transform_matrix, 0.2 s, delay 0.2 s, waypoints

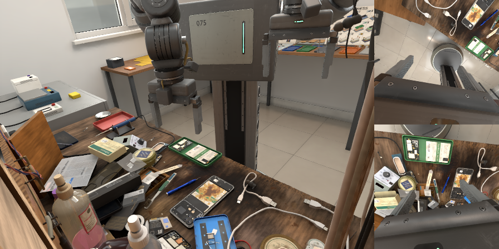R 457 -35 153, 0 0 -100, 9 100 0, 110. L 360 231 267, 1 0 -100, -9 -100 0, 110. Base. Camera 912 215 425, -80 -39 -47, -38 92 -11
right matrix: -0.996 0.086 -0.001 0.457 0.086 0.996 -0.001 -0.035 0.001 -0.001 -1.000 0.153; gripper: 0.110
left matrix: 0.996 -0.087 0.005 0.360 -0.087 -0.996 -0.002 0.231 0.005 0.001 -1.000 0.267; gripper: 0.110
base: 0.000 0.000 0.000

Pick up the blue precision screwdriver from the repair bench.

right matrix: -0.826 0.563 -0.001 0.463 0.563 0.826 -0.001 -0.030 0.000 -0.001 -1.000 0.145; gripper: 0.053
left matrix: 0.996 -0.087 0.004 0.361 -0.087 -0.996 -0.001 0.231 0.005 0.001 -1.000 0.267
base: 0.000 0.000 0.001
